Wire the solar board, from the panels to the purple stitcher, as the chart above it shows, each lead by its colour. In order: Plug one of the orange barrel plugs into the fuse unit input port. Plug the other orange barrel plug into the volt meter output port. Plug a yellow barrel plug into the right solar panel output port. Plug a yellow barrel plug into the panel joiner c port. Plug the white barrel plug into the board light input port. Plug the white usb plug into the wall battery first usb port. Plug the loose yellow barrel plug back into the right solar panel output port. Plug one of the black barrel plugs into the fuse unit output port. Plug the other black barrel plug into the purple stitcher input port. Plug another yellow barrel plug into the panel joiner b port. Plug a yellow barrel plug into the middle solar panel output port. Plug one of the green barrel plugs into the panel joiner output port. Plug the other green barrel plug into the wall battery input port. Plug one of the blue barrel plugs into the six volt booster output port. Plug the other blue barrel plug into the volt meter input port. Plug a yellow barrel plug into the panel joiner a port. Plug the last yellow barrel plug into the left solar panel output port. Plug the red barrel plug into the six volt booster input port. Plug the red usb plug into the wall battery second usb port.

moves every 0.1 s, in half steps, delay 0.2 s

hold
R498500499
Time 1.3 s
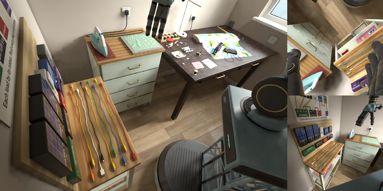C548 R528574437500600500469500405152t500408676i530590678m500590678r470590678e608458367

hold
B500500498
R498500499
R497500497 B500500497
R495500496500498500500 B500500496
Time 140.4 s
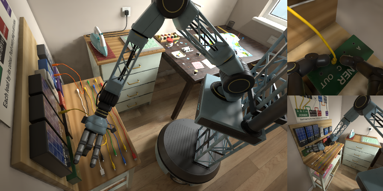C548 R451666307465550421536429439019t500478658i530625657m500520660r470621660e529537403

R571496538r500503497
R578494541
R578496541
R578496541
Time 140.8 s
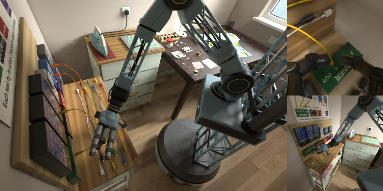C548 R466664315464550421536429439019t500478658i530625657m500520660r470621660e535530407

R565498535r500503497
R547496525
R526500512
R510500504r500503497
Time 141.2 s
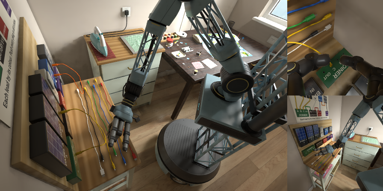C548 R480664322464550421536429439019t500478658i530625657m500520660r470620661e541524411

R502500501
Rr500503497
Rr500503497
R500500503500502500500t500499500m500501500r500506494
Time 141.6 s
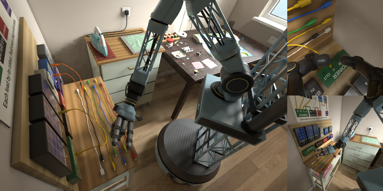C548 R481664323465550421536429439019t500478658i530625657m500520660r470618663e541524411

R503500508500504497500
R505502518498508493500
R508502531496514486500
R510504540495520482500
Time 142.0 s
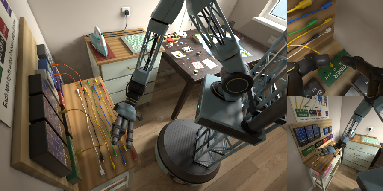C548 R482664325464550422532428439020t500477658i530625657m500521661r470618662e542524412

R512504547494524479500
R508504552493528478500
R507504553493528478500
R504504551493530478500
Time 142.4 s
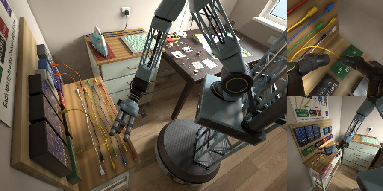C548 R484665335458553426510422438021t500477658i530625657m500521661r470619662e546521416

R502506547490530478500
R497506546490530478500
R496506547490530481500
R494504543490530481500
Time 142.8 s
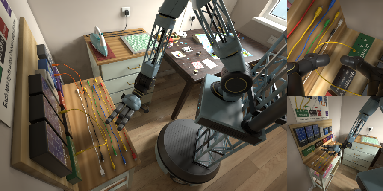C548 R484666346451555433483418445021t500477658i530625657m500521661r470619662e549520421

R491504540490530481500
R490504539489530482500
R490504539488532484500
R487504536486532483500
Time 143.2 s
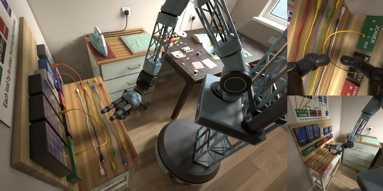C548 R482667354445557439463418456021t500477658i530625657m500521661r470619662e551519423

R484504537486532483500
R484504537488532484500
R485506535488530484500
R484506534488530484500
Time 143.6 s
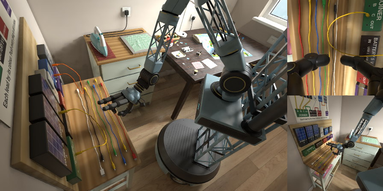C548 R479668363438559448442421479021t500477658i530625657m500521661r470619662e553519427

R484504534486532485500
R485502532486532485500
R485504532486532485500
R484504534488532487500
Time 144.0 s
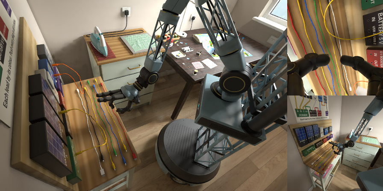C548 R476669370435561455432427500021t500477658i530625657m500521661r470619662e553519428

R484504534488532487500
R485502532486534488500
R484504534486534488500
R482504532486534488500
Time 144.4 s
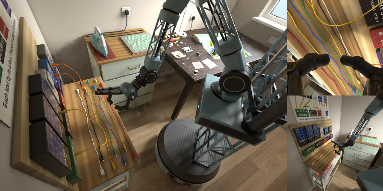C548 R472670378431564466427437528021t500477658i530625657m500521661r470619662e554519429

R482504532486534488500
R485504532488534489500
R485504532488534489500
R484502531488534489500
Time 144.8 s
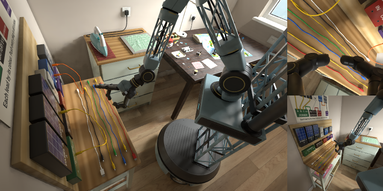C548 R469671384430567476431446549021t500477658i530625657m500521661r470619662e554518428

R484502531489534491500
R485504532489534491500
R485506532489536491500
R485504532491536492500
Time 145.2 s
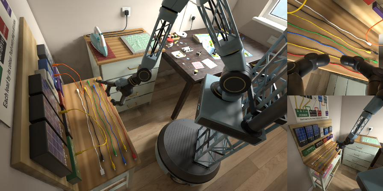C548 R465672391430570487443457570021t500477658i530625657m500521661r470619662e554517425

R484502531490536494500
R484504531491536495500
R482504532492536493500
R482504532494538495500
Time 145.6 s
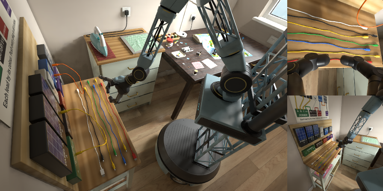C548 R461673400433574501465468588021t500477658i530625657m500521661r470619662e552517419

R485504532493538496500
R482504532494538498500
R482504532494538498500
R482504532496538499500
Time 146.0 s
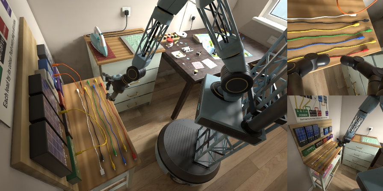C548 R458674407437576514491474596021t500477658i530625657m500521661r470619662e549517411

R484504534497538500500
R482504532499538502500
R482506532499538502500
R483506535500538503500
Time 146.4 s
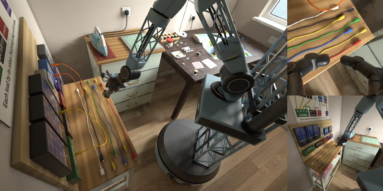C548 R454675414442577526515478596021t500477658i530625657m500521661r470619662e547518405

R483504535502538504500
R482504532502538504500
R482506532502538507500
R481506537503538508500
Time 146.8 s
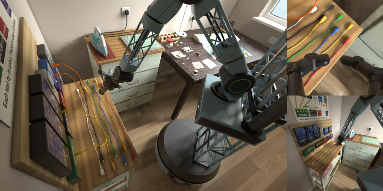C548 R450676422451576543545480587021t500477658i530625657m500521661r470619662e541522395

R481506537505536510500
R480506535506536511500
R481506534507534514500
R475506529507532514500
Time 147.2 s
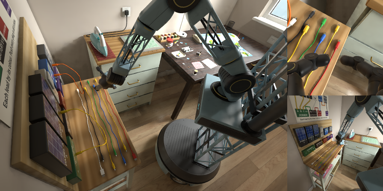C548 R446677430459572557569483571021t500477658i530625657m500521661r470619662e535529393

R466508521508528512500
R454510505508520509500
R442510487505514507500
R430510474502508504500
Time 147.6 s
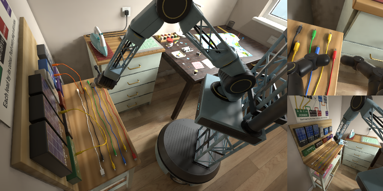C548 R439679435466565568583487554021t500477658i530625657m500521661r470619662e528538391

R419512462
R415512455502500501500
R413510454
R422510459
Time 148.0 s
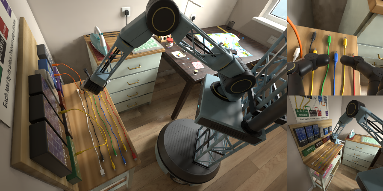C548 R422681427468564570585487551021t500477658i530625657m500521661r470619662e520550388

R434510463
R450506472
R465504483
R481502491
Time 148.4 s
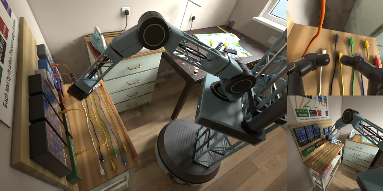C548 R408683420468564570585487550021t500477658i530625657m500521661r470619662e515562385

hold
hold
R500500500
hold
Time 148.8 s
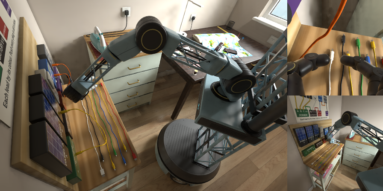C548 R405683418468564570585487551021t500477658i530625657m500521661r470619662e514564385

R499502502
R498506506
R494514510499502502500
R488524514
R488526514499502502500
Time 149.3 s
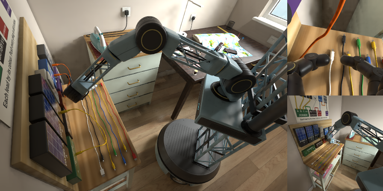C548 R405685419467564570585488551021t500477658i530625657m500521661r470619662e513565385

R491524511499502502500
R495520506
R499518502
R500516500r500506495
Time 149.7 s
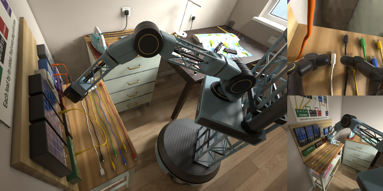C548 R402690422468564570586489549021t500477658i530625657m500521661r470619662e512571387

R500510500
R500508500t500501500r500505495
Rr500503497
Rr500499500
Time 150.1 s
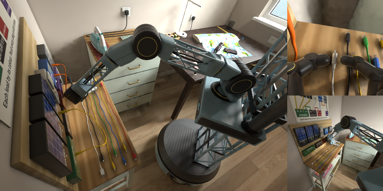C548 R402692422468564570586489550021t500477658i530625657m500521661r470623659e511572387

Rr500498501
hold
Rt500502500m500498500r500503497
R500506500t500505500m500494500r500503497
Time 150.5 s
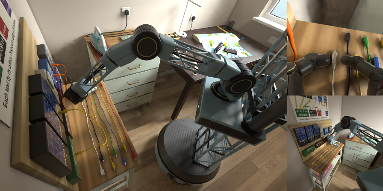C548 R402692422468564570586488550020t500478658i530625657m500521661r470623659e511573387

R500508500
R500508500t500504500m500494500r500502498
R500510500t500504500m500494500
Rm500494500
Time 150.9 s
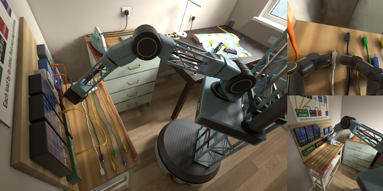C548 R402693422469564570586488550013t500481658i530625657m500517661r470623659e511573387

Rt500503500m500494500
Rt500499500m500498499
R502508501t500505497i500498501m500490494r500499500
R502502501499502504500t500510494i500495504m500483489r500496503
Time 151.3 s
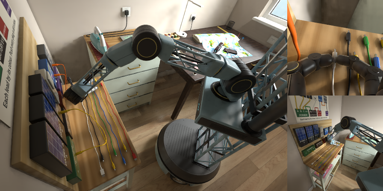C548 R402693422469564570586488550004t500484658i530625657m500511662r470623658e511573387

R500496500t500514492i500493506m500478485r500492506
R499488502i500492506r500490508
R499482502i500492506m500477485r500491507e507482492
R503476503t500514491i500492506r500494505
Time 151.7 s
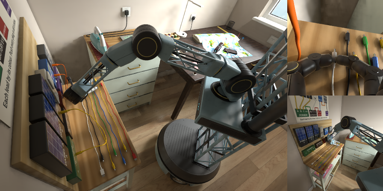C548 R403692422469564570586488549004t500483658i530619662m500511661r470618663e511572387

R510470504i500492505r500497502
R521466510t500512493i500492505m500481488r500499501
R531468516t500508495i500492505m500487492r500498501
R548478521t500508496i500492505m500488493
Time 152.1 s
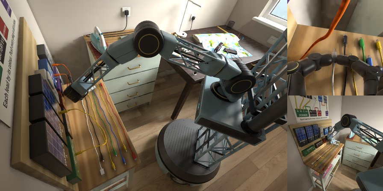C548 R403687422468564570586489549004t500483659i530610668m500511661r470609670e513568386

R567486527i500492505r500499500
R580492530i500495503m500487492r500503498
R586494530t500510494m500485491
R587494528t500511493m500483489r500506496
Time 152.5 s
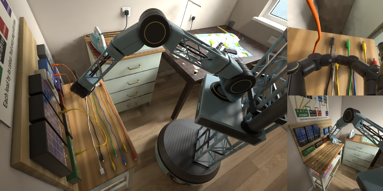C548 R414683426468564570586490550004t500483659i530601674m500511661r470602674e517556388

R587494525t500512493i500500499m500481488
R579496521t500514491m500479486
R565498517t500515491i500499500m500477485
R539498510i500497501
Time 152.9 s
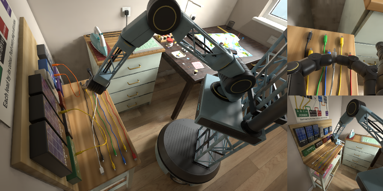C548 R432681432467564569586490550004t500483659i530598675m500511661r470603673e524544389

Rt500512493i500495502m500482489r500504497e504494493
Rt500510494m500484490
Rt500508495m500488493r500504498
hold
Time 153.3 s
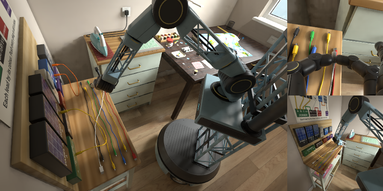C548 R441681435468564569586490549004t500484659i530595676m500510661r470603673e527539389

Rr500505497
R500500500i500501500r500503498
hold
hold
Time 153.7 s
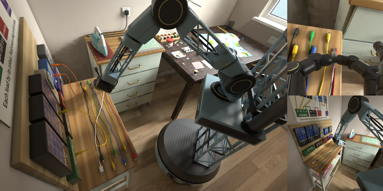C548 R441681434468564570586490549004t500484659i530593677m500510661r470607671e527539388

hold
hold
hold
hold
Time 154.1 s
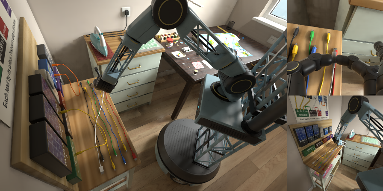C548 R441681434468564570586490549004t500484659i530595677m500510661r470606672e527539388

hold
Ri500504498r500505497
Ri500513493
Ri500513493r500505497
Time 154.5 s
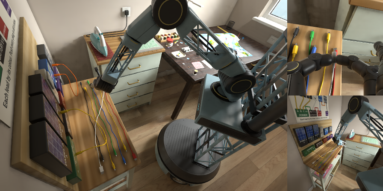C548 R441681434468564570586490549004t500484659i530595677m500510661r470606672e527539388

Ri500513493r500505496
Ri500512492r500505496
Ri500512491
Ri500512491
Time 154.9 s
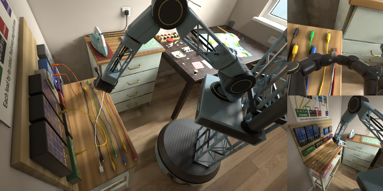C548 R441681434468564570586490549004t500484659i530610669m500510661r470610669e527539388

Ri500510492
Ri500507494
hold
hold
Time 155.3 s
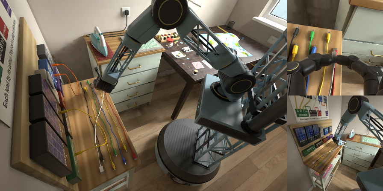C548 R441681434468564570586490549004t500484659i530623659m500510661r470610669e527539388

Re499500510
Re499502531
Re499504547
Re501506551
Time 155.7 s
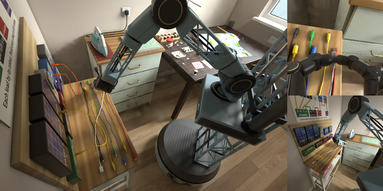C548 R441681434468564570586490549004t500484659i530623659m500510661r470610669e527539389

Re501506551
Re501508551
Re501508551
Re502512549
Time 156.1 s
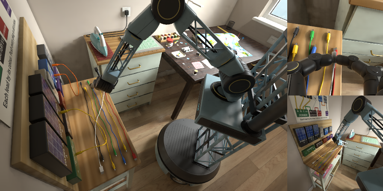C548 R441681434468564570587489549004t500484659i530623659m500510661r470610669e527540400

Re502514549
R500500500500498500500e502516552
Re502516552
Re502518549
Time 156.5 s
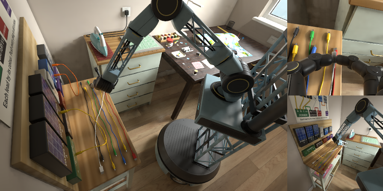C548 R441681434468564570587489549004t500484659i530623659m500510661r470610669e527543410

Re502520549
Re502524549
Re504526551
R500500500e505526549
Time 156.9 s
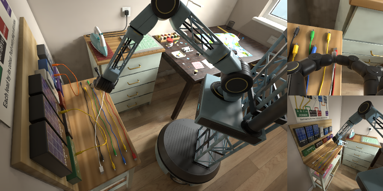C548 R441681434468564570586489549004t500484659i530623659m500510661r470610669e528548424

Re503528548
Re503532548
R499500502e503536548
Re505536546
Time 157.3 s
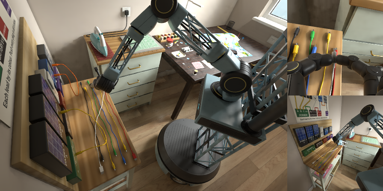C548 R441681434468565570586489549004t500484659i530623659m500510661r470610669e529554435

Re506536545
Re506540545
Re506542545
R500500500e506544542
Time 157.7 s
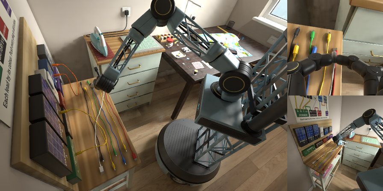C548 R441681434468565570586489549004t500484659i530623659m500510661r470610669e530562445

Re506544539
Re506550539
Re507550538
Re508550536
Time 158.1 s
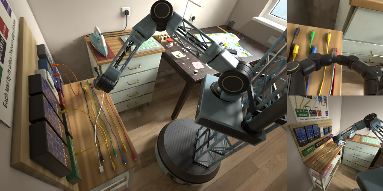C548 R441681434468565569586489549004t500484659i530623659m500510661r470610669e531571454

R500500500e508550533
R499500502502500501500e509556535
R500498500e508550528
R501496498499498502500e507516514
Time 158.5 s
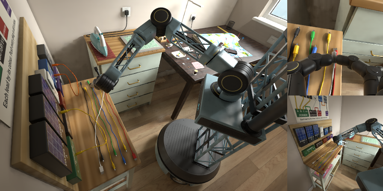C548 R441681434468565569586489549004t500484659i530623659m500510661r470610669e533583461

R502490491496494499500e507484504
R503478484491490495500
R506470478487486491500
R507462474482482490500
